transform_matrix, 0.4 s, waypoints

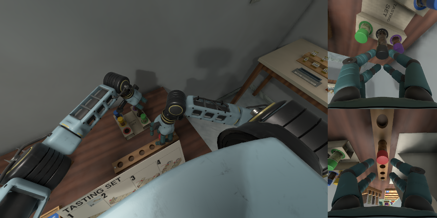R 311 -136 899, 2 34 -94, -100 4 0, 33, tips 19 -25 131, 19 25 131, -19 24 131, -19 -24 131. L 510 -146 915, 14 -31 -94, 92 40 0, 22, tips 19 19 131, 19 -19 131, -19 -10 129, -19 10 129. Base. Camera 112 -39 1472, 45 -29 -84, -54 -84 0
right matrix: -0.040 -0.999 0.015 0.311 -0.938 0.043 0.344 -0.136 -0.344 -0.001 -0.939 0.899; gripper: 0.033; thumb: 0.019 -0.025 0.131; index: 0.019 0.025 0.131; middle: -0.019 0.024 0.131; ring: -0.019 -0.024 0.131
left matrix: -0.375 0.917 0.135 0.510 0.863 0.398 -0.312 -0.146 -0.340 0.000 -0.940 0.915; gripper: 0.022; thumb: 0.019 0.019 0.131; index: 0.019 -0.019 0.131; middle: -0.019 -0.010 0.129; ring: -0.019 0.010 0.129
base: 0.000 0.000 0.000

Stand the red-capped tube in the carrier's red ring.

right matrix: -0.039 -0.999 0.015 0.311 -0.938 0.042 0.344 -0.136 -0.345 -0.001 -0.939 0.887; ring: -0.019 -0.023 0.130
left matrix: -0.377 0.916 0.134 0.510 0.862 0.400 -0.310 -0.146 -0.338 -0.001 -0.941 0.885; gripper: 0.007; thumb: 0.019 0.014 0.130; index: 0.019 -0.012 0.129; middle: -0.019 -0.013 0.130; ring: -0.019 0.013 0.130
